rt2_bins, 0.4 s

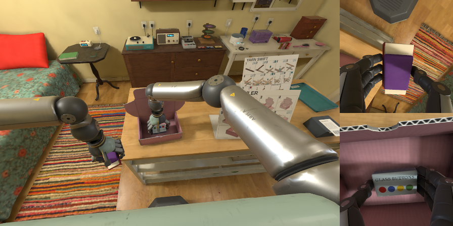R 566 29 842, -2 1 -100, -11 99 1, 86, tips 0 -54 145, 23 49 147, 0 49 147, -23 50 147. L 366 243 953, 0 1 -100, -43 91 1, 52, tips 0 35 145, 23 -34 147, 0 -35 147, -23 -35 146. Base. Head -5 50. Camera 129 -5 1527, 63 -5 -77, -8 -100 0

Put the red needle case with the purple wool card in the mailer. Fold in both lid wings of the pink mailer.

0 128 128 128 128 128 128 60 128 128 128 128 130 128 128 130 128 128 130 128 128 128 128 128 128 128 179 128 128 128 128 128 128 128 128 128 128 128 128 128 128 128 128 128
